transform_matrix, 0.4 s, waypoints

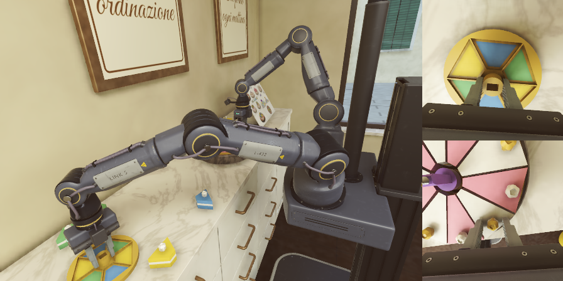R 440 -203 106, 1 0 -100, -6 -100 0, 35. L 540 590 25, 0 0 -100, -24 -97 0, 33. Base. Camera 43 817 516, 46 -80 -38, -88 -47 -8
right matrix: 0.998 -0.061 0.006 0.440 -0.061 -0.998 0.002 -0.203 0.006 -0.002 -1.000 0.106; gripper: 0.035
left matrix: 0.971 -0.240 0.001 0.540 -0.240 -0.971 0.002 0.590 0.001 -0.003 -1.000 0.025; gripper: 0.033
base: 0.000 0.000 0.000

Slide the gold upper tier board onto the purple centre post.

right matrix: 0.996 -0.087 0.023 0.445 -0.087 -0.996 0.002 -0.210 0.023 -0.004 -1.000 0.126
left matrix: 0.971 -0.240 0.002 0.539 -0.240 -0.971 0.002 0.573 0.001 -0.003 -1.000 0.042; gripper: 0.029
